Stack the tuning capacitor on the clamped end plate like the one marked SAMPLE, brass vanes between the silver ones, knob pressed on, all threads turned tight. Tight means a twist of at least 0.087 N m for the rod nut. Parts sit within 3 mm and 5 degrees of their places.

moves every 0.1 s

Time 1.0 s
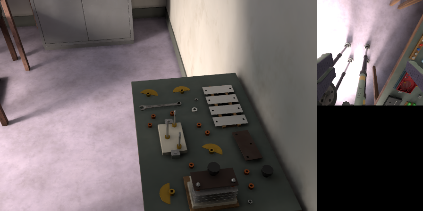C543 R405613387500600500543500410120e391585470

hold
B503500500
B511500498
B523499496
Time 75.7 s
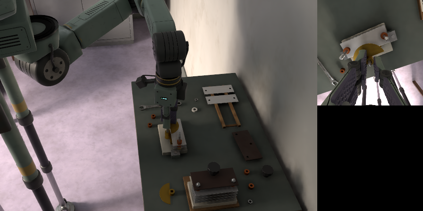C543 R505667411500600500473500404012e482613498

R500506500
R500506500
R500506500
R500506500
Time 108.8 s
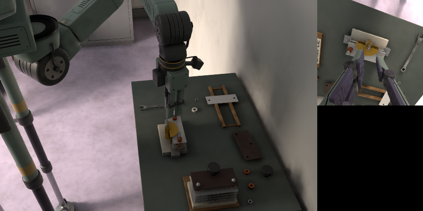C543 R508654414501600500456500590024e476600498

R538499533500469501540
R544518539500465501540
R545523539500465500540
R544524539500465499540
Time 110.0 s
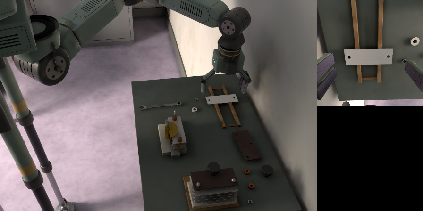C543 R551676453499600499401499490117e476608502

hold
hold
hold
hold
R500510501
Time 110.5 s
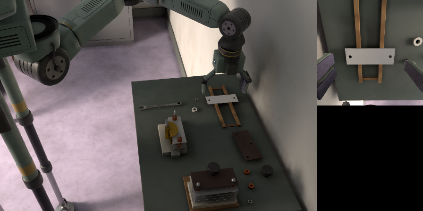C543 R552676453500600500401500490117e476608502

R501519501
R501523501
R501517500500500500482
R500510500
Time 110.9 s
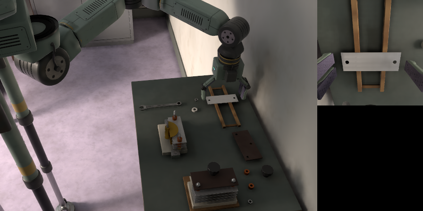C543 R552684453500600500401500490117e477612502

R500505500
hold
hold
R500500500
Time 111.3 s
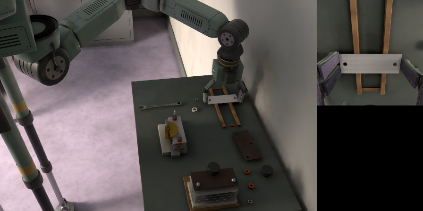C543 R552685453500600500401500490103e477612503

hold
hold
R494492494500506500500
R488484487500513500500
R478477477500524500500
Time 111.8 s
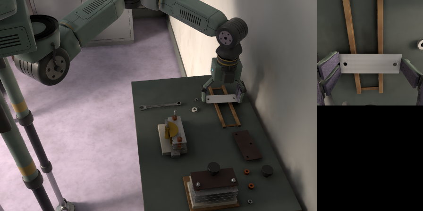C543 R550682451500600500400500498103e476610503

R469476470500534500500
R463475464500540500500
R460475460500544501500e499493498
R460475459500544501500e502495496
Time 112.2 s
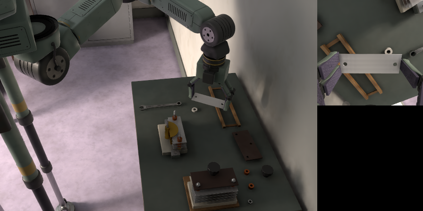C543 R536672437501600500413501549103e474606503

R461476459500544501500e505496494
R461476460500544501500e508495491
R462478462500542501500e510497490
R465486465500538501500
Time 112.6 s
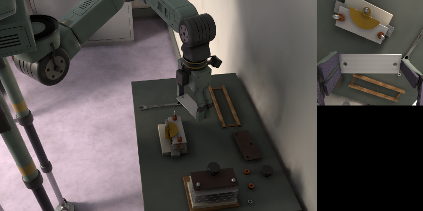C543 R520662421501600500457500590103e476604500

R471497470500532501500
R481509480499521501500
R490516490499511501500
R497513497
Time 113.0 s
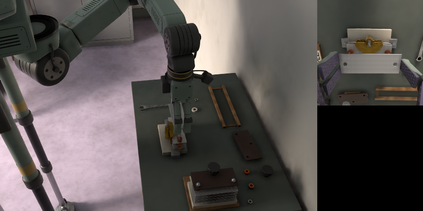C543 R512664412500600500488500599103e480606497

R500507499500501500500
hold
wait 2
R500500500
R500501499
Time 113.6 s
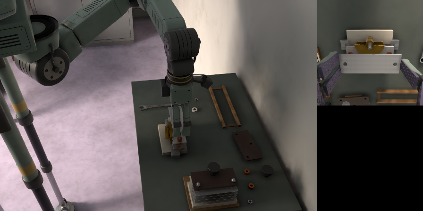C543 R512666412500600500489500599103e481607497

R500502499
R500504499
R500506500
R500506500
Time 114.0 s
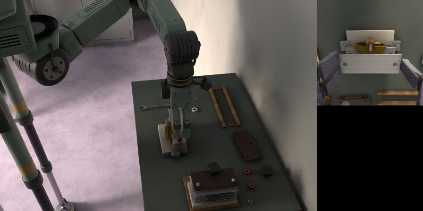C543 R512668412500600500489500599103e481607497

R500506500
R500506500
R500506500
R500506500
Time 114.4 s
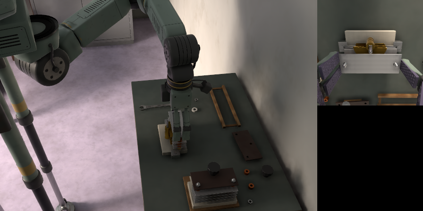C543 R512670411500600500489500599103e482608497

R500506500
R500506500
R500506500
R500506500
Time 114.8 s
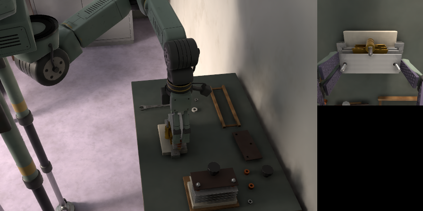C543 R512673412500600500489500599103e482609497

R500504500
R500502500
hold
hold
R500500500500500500510
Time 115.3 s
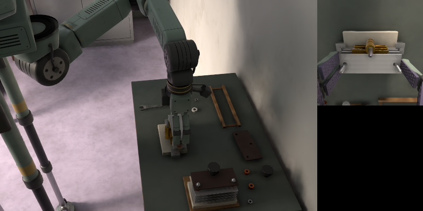C543 R512673412500600500489500599103e482610497

R500500500500500500509
hold
hold
hold
hold
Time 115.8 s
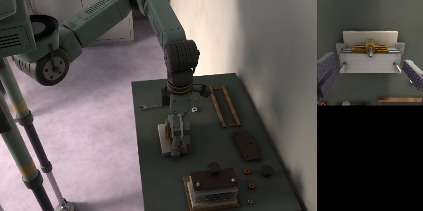C543 R512673412500600500489500599112e482610497

R500488500
R502475499
R511464493500501500500
R522465485500502500460
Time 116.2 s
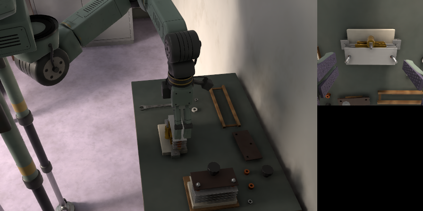C543 R513665411500600500489500599112e482606495

R535481476500504500460
R543502470500505500460e529506464
R547515467500505500460e532515460
R549519466500505499460
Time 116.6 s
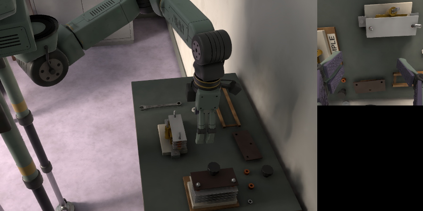C543 R529662400499600500495500600091e492607482

R549519466500505499460
R548519467500506499460
R543518471500505499460
R537516475500504498461
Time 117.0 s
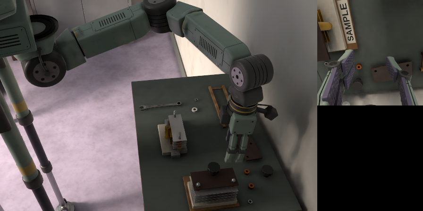C543 R549669387499600500503500600055e502613464

R528513481499503498500
R519511487
R510507493500501499500
R504504497
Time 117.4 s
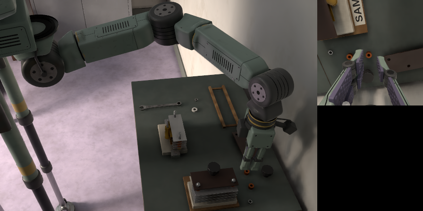C543 R557674381499600500506500600025e505616455

hold
hold
hold
R500510499
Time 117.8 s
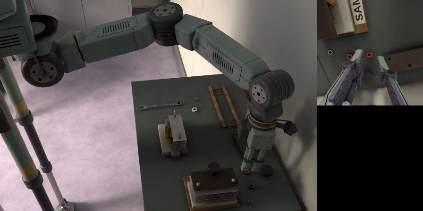C543 R557674381500600500506500600025e505616455

R501519498
R501522499
R500517500500500500484
R500510500
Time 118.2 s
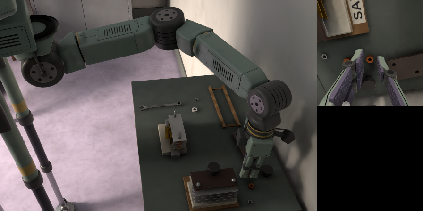C543 R558681381500600500506500600025e506619455

R500505500
hold
R500500500
hold
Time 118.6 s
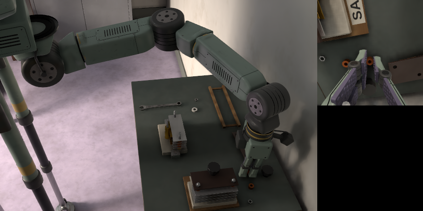C543 R558683381500600500506500600011e506620455

hold
hold
hold
R497487501
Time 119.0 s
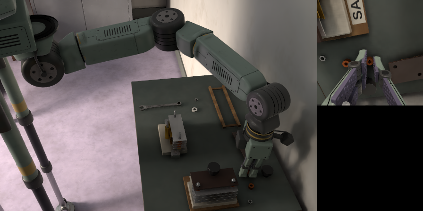C543 R558682380500600500506500600011e506620455

R492475504
R478465511
R463466518
R453470523
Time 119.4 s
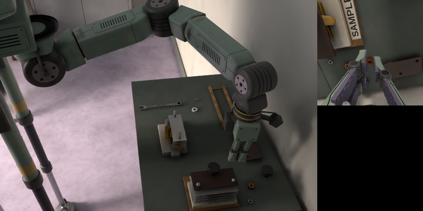C543 R547669385501600500506500600011e503613462

R448477525
R444480527
R446481526
R449484524e479492533
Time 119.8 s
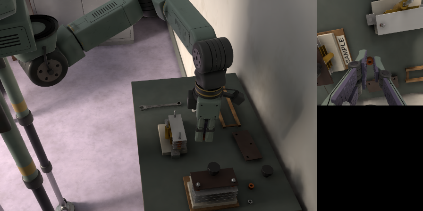C543 R525661396501600500506500600011e494606478

R454489522
R468499516
R480506509
R490508504
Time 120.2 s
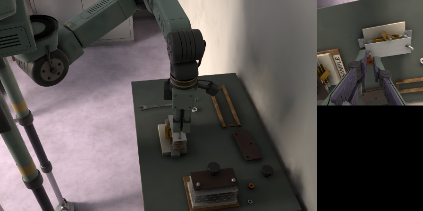C543 R513661401501600500506500600011e488605488

R497505502
hold
R500501500
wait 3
R500501499
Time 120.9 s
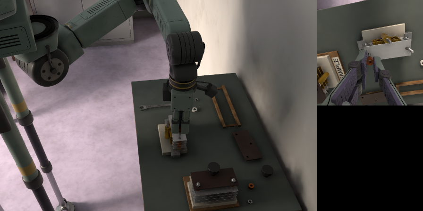C543 R513662401500600500506500600011e488605488

R500502499
R500504499
R500505500
R500506500
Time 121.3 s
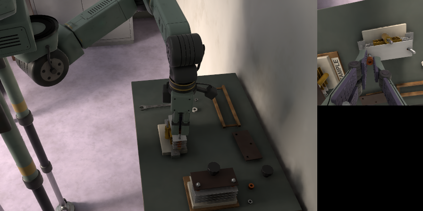C543 R513663401500600500506500600011e488606488

R500506500
R500507500
R499507500
R500506500
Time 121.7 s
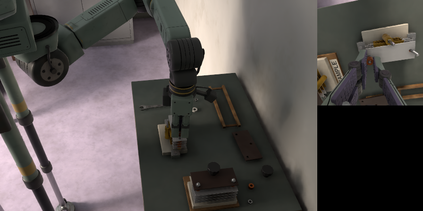C543 R513666401500600500506500600011e488607488

R500505500
R500506500
R500506500
R500506500
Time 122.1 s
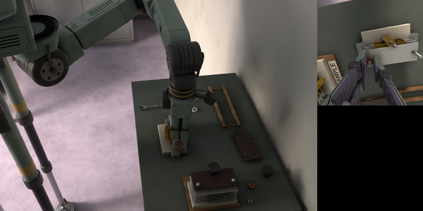C543 R513668401500600500506500600011e489608488

R500504500
hold
hold
R500500500500500500510
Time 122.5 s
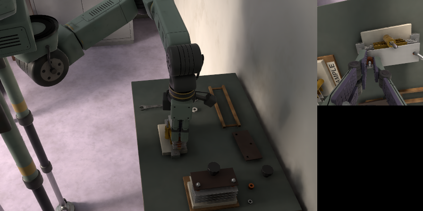C543 R513669401500600500506500600011e489608488

hold
hold
hold
hold
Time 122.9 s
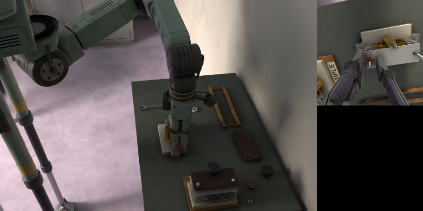C543 R513669401500600500506500600021e489608488

hold
R501486499
R505473496
R518467487
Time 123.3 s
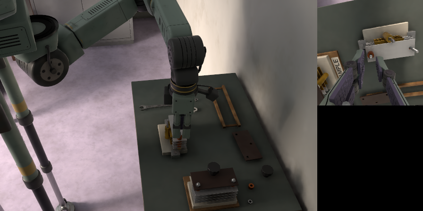C543 R514662400500600500506500600021e488606487

R533471476500500500504
R546483467
R551495463
R553503462
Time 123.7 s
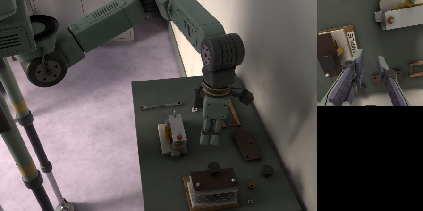C543 R533656387499600500506500600025e496603472

R554505462
R553508462
R550514465
R538527473
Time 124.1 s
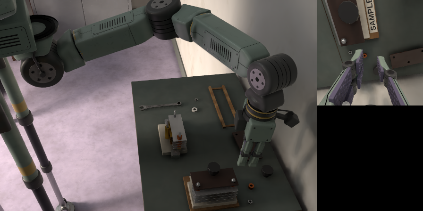C543 R554660372499600500506500600025e504607450

R525538483
R512539492
R505529497
R500516500
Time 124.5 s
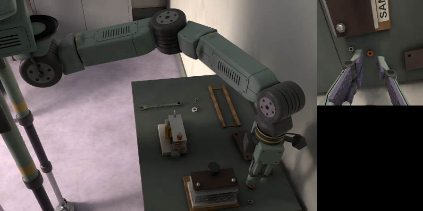C543 R558673369500600500506500600025e507615443

hold
hold
hold
R501510499
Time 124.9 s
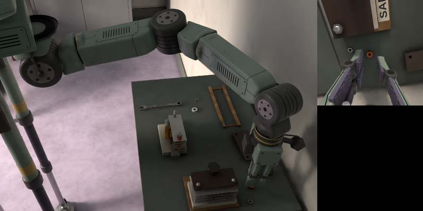C543 R558674369500600500506500600025e507615444

R501519499
R500523500
R500518500500500500484
R500511500
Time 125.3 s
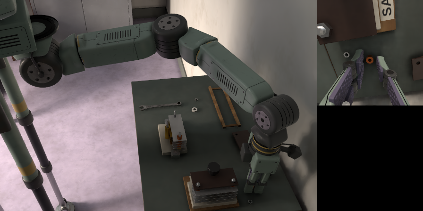C543 R558682369500600500506500600021e508619444

hold
hold
hold
R500487500
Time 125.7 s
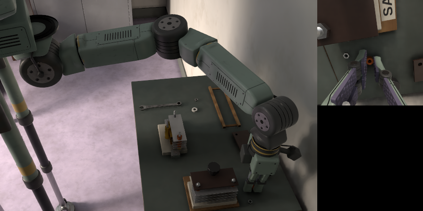C543 R558682369500600500506500600012e508619444

R499471501
R495454506
R488448514e493477517
R476458528
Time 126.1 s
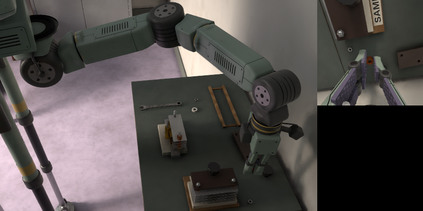C543 R555664373501600500506500600012e506612447

R465474541
R458488549
R457493550
R455496551
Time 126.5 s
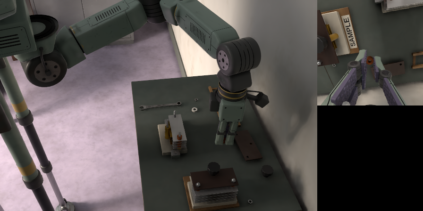C543 R538659392501600500506500600012e498606470

R456496550
R455496551
R456496551
R459498547e463505547
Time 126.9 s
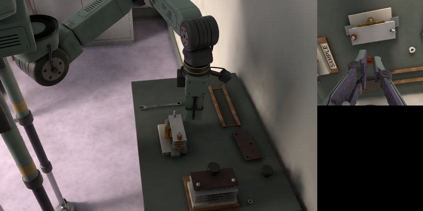C543 R520657412502600500506500600012e484604492

R465502540
R474508529
R484512518
R493511509
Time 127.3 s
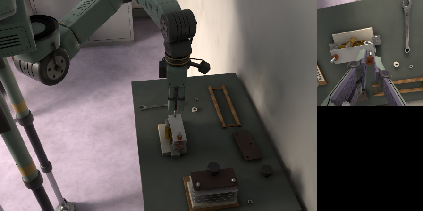C543 R511660422501600500506500600012e473607504

R498506503
hold
hold
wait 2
R500501500
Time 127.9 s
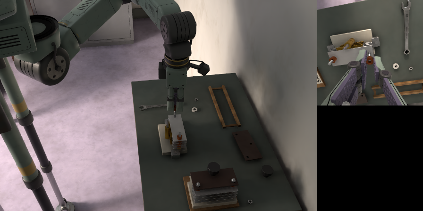C543 R510661423500600500506500600012e473608505

R500503500
R500505499
R500505499
R500506500
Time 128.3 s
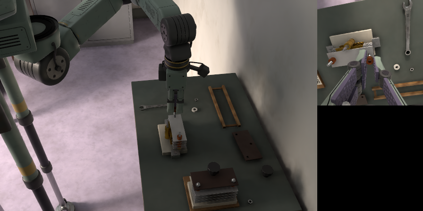C543 R510663422500600500506500600012e473608504

R500506501
R500506500
R499506500
R499506500
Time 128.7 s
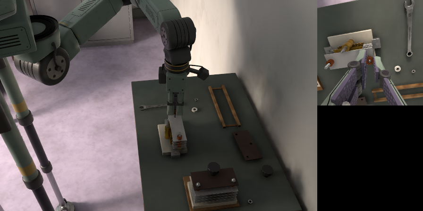C543 R510665422500600500506500600012e473609505

R500506500
R500506500
R500506500
R500506500
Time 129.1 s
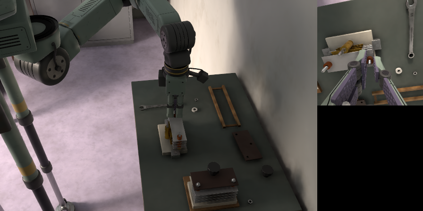C543 R510668423500600500506500600012e473610505

R500504500
R500502500
hold
hold
R500500500500501500509
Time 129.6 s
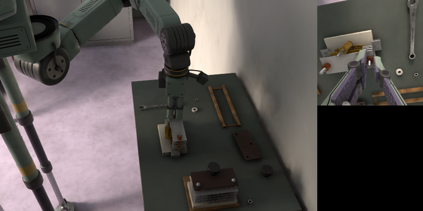C543 R510669423500600500506500600012e473611505

hold
hold
hold
hold
hold
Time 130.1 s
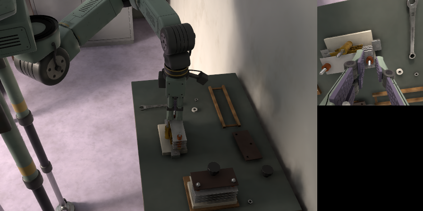C543 R510669423500600500507500600021e473611505

R500487500
R502475502
R510469511
R519476522500499500508
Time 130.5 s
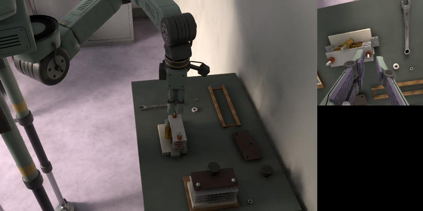C543 R512661424500600500507500600021e472608505

R528498532
R531520536
R529532533
R525533528
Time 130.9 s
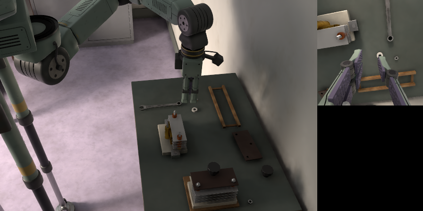C543 R523665438500600500506500600029e468612509

R517529519
R509522510e500516504
R503512503e501511502
R501505501e500504501
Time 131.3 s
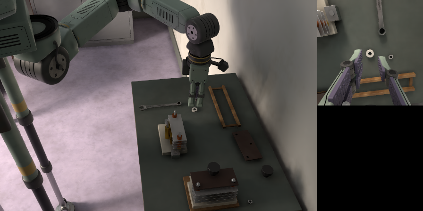C543 R528674443500600500506500600029e468619511

Re499498500
hold
hold
R500510499
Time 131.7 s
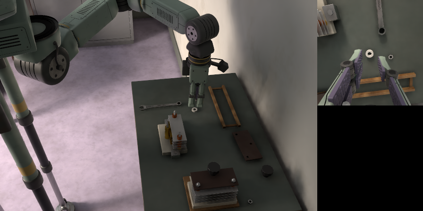C543 R528674443500600500506500600029e468618511

R500519499
R499523499
R500517500
R500510500
